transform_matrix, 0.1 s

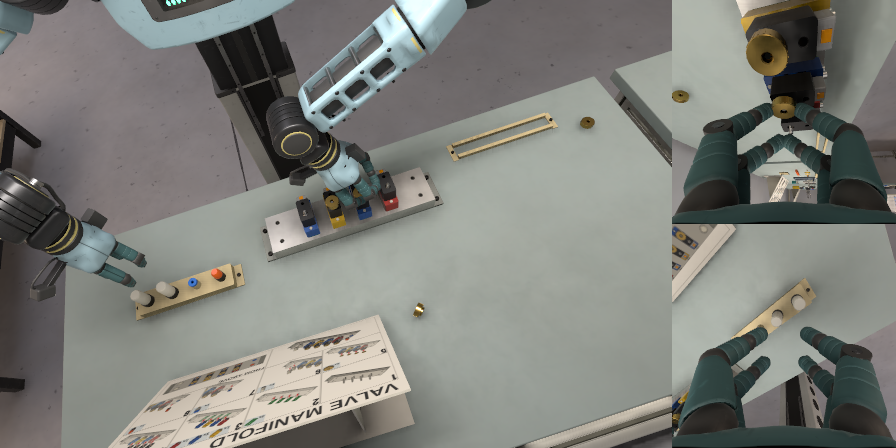R 413 -300 170, 0 0 -100, -61 -79 0, 33, tips 18 -24 131, 19 25 131, -19 25 131, -19 -24 131. L 390 151 119, 9 43 -90, -98 20 0, 18, tips 19 17 130, 19 -17 131, -19 -5 126, -19 5 126. Base. Camera 765 67 763, -45 1 -89, 29 95 -14
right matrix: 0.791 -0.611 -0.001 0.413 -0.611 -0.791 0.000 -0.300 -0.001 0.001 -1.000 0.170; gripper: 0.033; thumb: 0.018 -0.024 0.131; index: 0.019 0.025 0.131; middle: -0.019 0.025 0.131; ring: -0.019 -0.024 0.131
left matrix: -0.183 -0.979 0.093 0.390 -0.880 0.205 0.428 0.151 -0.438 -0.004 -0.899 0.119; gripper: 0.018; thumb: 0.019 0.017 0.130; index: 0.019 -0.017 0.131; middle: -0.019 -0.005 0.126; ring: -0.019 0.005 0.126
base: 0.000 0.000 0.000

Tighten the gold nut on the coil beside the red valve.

right matrix: 0.791 -0.611 -0.002 0.413 -0.611 -0.791 0.000 -0.300 -0.001 0.001 -1.000 0.170; index: 0.019 0.024 0.131
left matrix: -0.230 -0.966 0.117 0.391 -0.870 0.258 0.419 0.150 -0.435 -0.005 -0.900 0.120; gripper: 0.003; thumb: 0.019 -0.008 0.118; index: 0.019 0.020 0.107; middle: -0.019 0.018 0.110; ring: -0.019 -0.018 0.110
